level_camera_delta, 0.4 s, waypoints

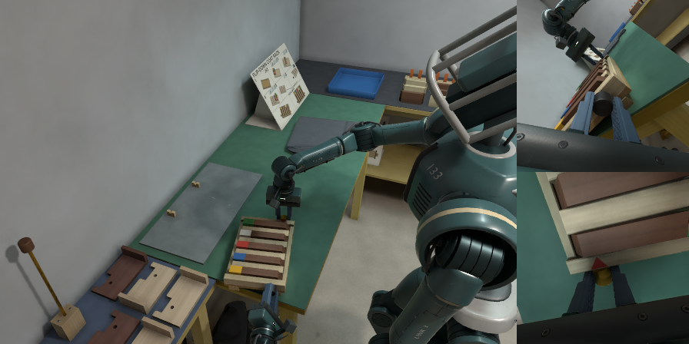R 54 944 982, 0 100 -1, -99 1 17, 24. L 5 950 693, 16 0 99, 43 90 -7, 25. Base. Camera 989, -2 60 80, 100 3 0

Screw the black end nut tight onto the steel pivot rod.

R500499499500501500477 L499500495501500500475
